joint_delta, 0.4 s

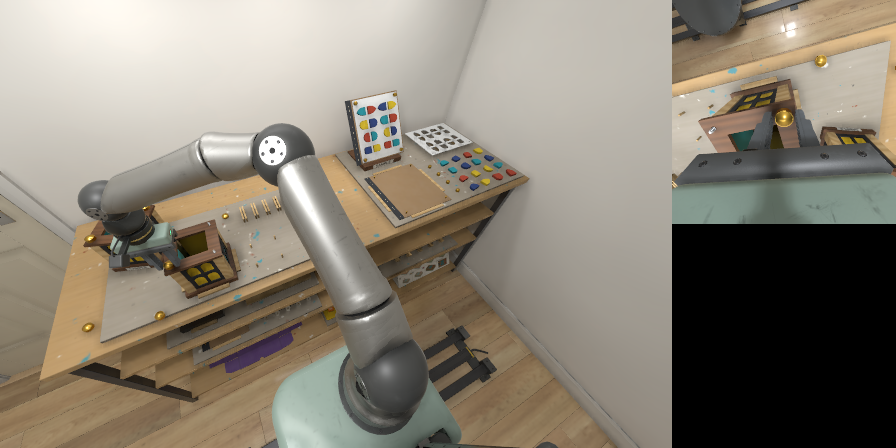R joints -1 52 62 86 -47 71 -101, 498 355 172, 0 0 -100, 16 99 0, 30. Torso joints 579. Base. Camera 2 116 727, 58 -29 -76, -44 -90 0

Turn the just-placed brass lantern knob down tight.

R517526543501462523235487 B500500500
